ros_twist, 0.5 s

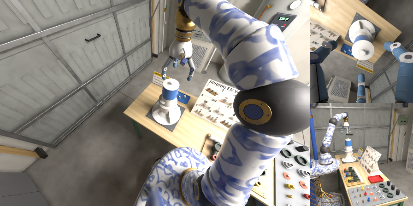R 386 321 1165, -1 0 -100, 0 100 0, 110, tips 0 -66 148, 53 31 148, -53 31 148. Base. Camera 1 190 1484, 48 31 -82, 54 -84 0

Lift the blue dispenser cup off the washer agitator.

twist: {linear: {x: 0.048, y: 0.039, z: -0.053}, angular: {x: 0.00, y: 0.00, z: 0.00}}
gripper: {position: 0.116}
thumb: {thumb_x: 0.000, thumb_y: -0.033, thumb_z: -0.004}
index: {index_x: 0.049, index_y: 0.030, index_z: -0.002}
middle: {middle_x: -0.051, middle_y: 0.030, middle_z: -0.002}
cmd_vel: {linear: {x: 0.000, y: 0.000}, angular: {z: 0.000}}
